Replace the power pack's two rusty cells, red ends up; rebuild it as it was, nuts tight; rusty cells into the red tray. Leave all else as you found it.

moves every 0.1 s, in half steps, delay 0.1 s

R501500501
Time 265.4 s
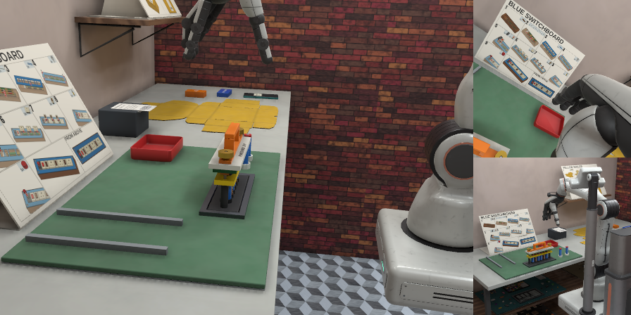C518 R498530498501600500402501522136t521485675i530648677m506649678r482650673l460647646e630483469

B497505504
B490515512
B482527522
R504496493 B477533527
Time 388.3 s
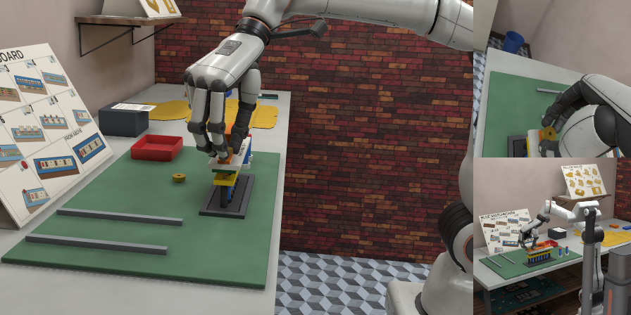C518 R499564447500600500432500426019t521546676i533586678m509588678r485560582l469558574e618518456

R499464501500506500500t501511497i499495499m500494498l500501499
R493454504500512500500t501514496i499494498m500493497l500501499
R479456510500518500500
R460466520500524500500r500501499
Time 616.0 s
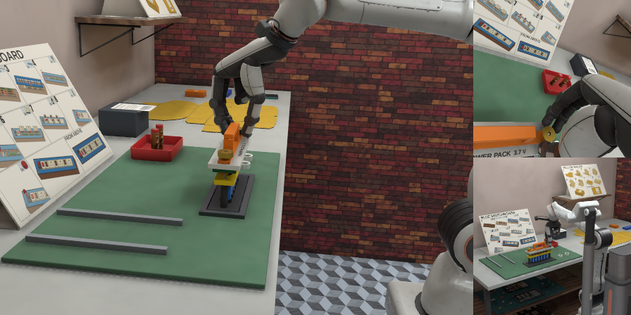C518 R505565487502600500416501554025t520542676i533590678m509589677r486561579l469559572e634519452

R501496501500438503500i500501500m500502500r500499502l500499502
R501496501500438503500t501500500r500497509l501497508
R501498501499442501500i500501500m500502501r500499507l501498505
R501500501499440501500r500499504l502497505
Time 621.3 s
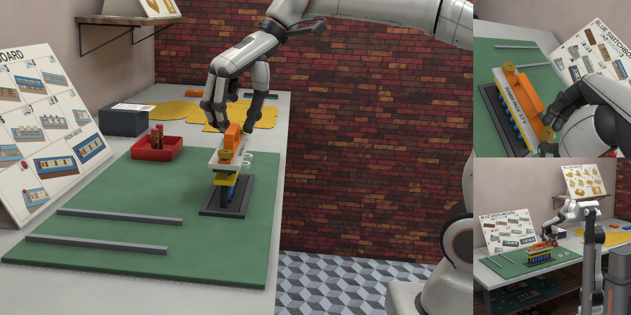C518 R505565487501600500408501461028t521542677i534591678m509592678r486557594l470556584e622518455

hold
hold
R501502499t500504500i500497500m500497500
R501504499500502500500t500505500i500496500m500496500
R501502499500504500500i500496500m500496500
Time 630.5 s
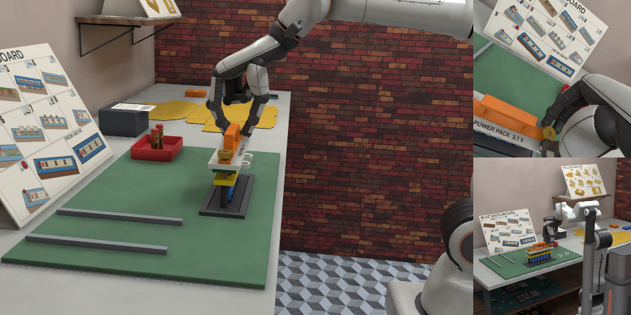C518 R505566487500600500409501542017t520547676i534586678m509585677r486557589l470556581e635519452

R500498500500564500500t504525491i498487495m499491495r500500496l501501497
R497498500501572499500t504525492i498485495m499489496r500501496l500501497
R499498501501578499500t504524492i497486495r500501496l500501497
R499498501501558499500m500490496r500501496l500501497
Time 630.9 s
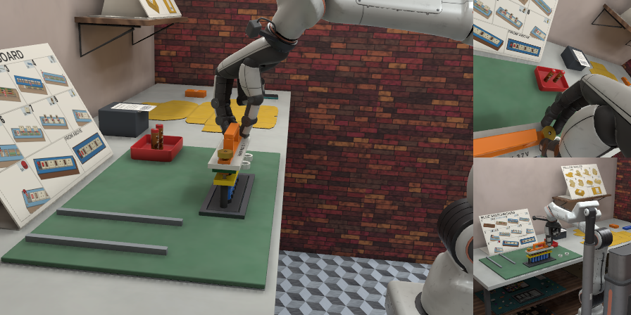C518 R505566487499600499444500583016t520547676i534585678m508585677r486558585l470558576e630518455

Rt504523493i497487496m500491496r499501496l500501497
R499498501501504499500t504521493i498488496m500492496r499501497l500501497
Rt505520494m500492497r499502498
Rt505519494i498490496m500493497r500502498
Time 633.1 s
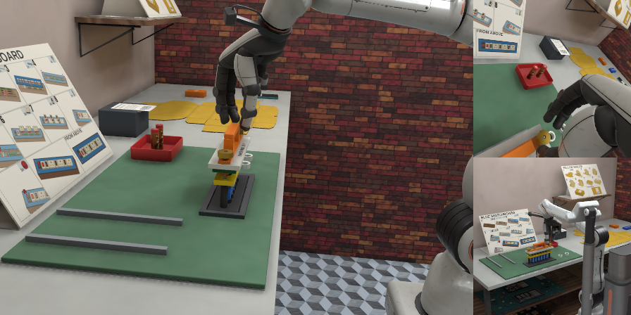C518 R504559487500600500453500588040t521535676i534597678m508597678r486558593l470556584e626518455

R508458500500484500500
R516460499500476500500
R523468497500470500500
R527474499500466500500
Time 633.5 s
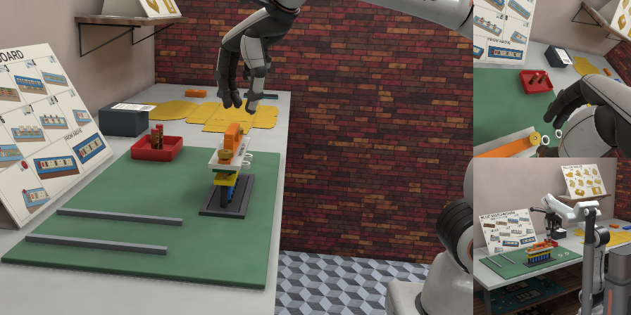C518 R508550486500600500436500577040t521535676i534597678m508597678r486557594l470555584e630518455

R527478499500468500500
R527480499499468501500
R527482499499468501500
R528482497500466500500
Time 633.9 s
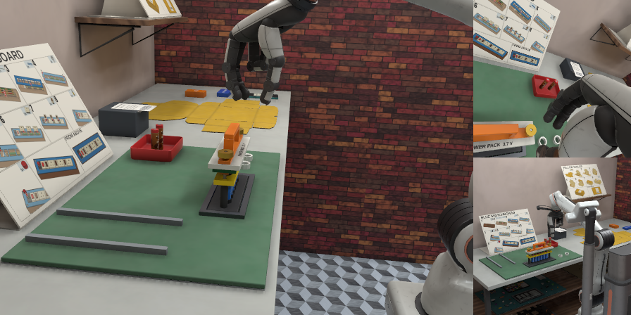C518 R513546486500600500421500561040t521535676i534597678m508597678r486557594l470555584e637519452

R527484496500466500500
R525484497500468500500
R527482499500468500500
R530480499499466501500
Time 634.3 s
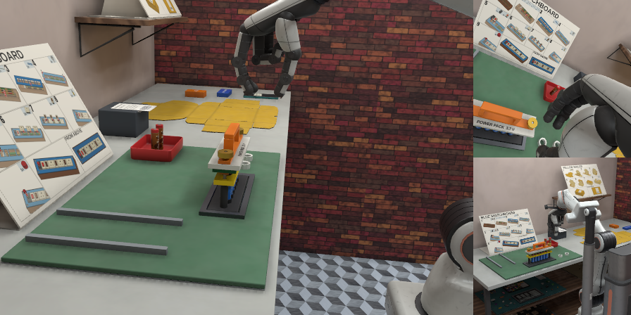C518 R520542485500600500406500535040t521535676i534597678m508597678r486557594l470555584e642520449

R533480499499466501500
R531482497500470500500
R530482496500476500500
R521486499499484499500
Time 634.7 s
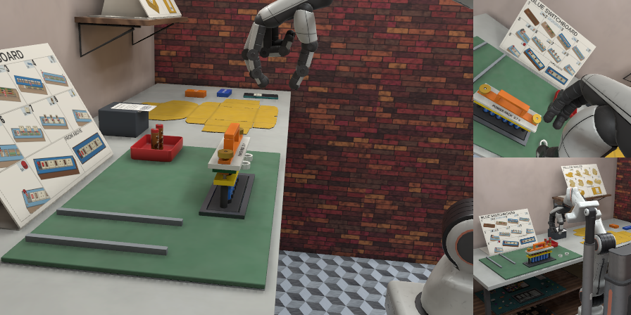C518 R525539484499600500401499516040t521535676i534597678m508597678r486557594l470555584e644521445

hold
hold
hold
hold
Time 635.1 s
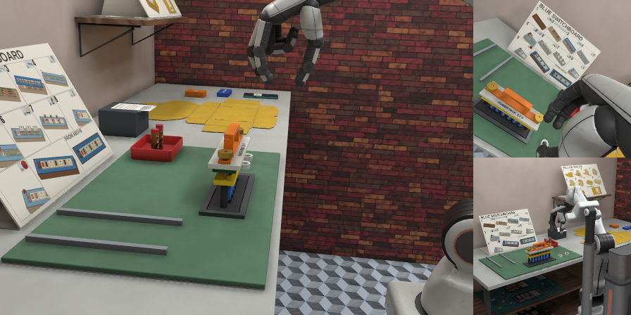C518 R527538484500600500401500513040t521535676i534597678m508597678r486557594l470555584e643521445

hold
hold
hold
hold
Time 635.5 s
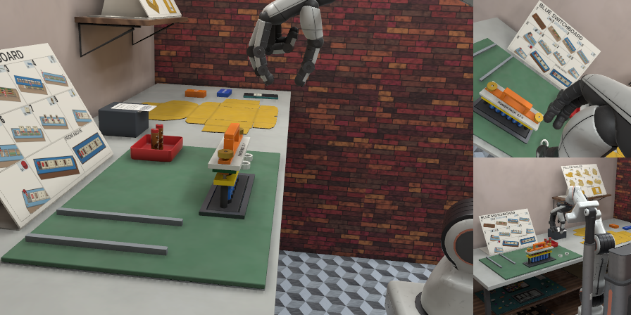C518 R527538484500600500401500514040t521535676i534597678m508597678r486557594l470555584e643521445

hold
hold
hold
hold
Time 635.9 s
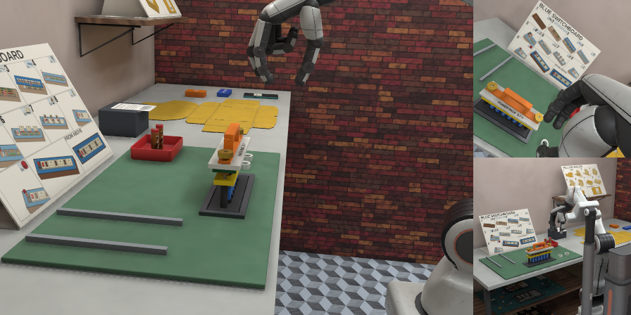C518 R527538484500600500401500514040t521535676i534597678m508597678r486557594l470555584e643521445

done
